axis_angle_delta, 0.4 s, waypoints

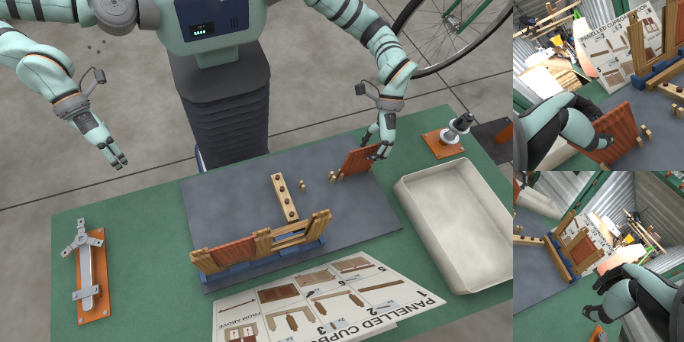R 414 -299 281, 19 7 -98, 92 34 20, 29, tips 13 19 104, 18 60 105, 4 60 106. L 503 295 151, 1 -34 -94, -100 -1 -1, 26, tips 13 -20 105, 18 -59 105, 3 -59 105. Base. Camera 814 -98 832, -44 12 -89, 29 96 -2

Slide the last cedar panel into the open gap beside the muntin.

right position: -0.1 0.0 0.0; gripper: 2.9; thumb: 0.0 0.0 0.0
left position: 0.0 0.0 -0.1; rotation: -0.47 -0.50 -0.73 0.2; gripper: 1.7; thumb: 0.0 -0.5 0.0; index: 0.0 0.4 0.0; middle: 0.0 0.5 0.0
base: 0.0 0.1 0.0
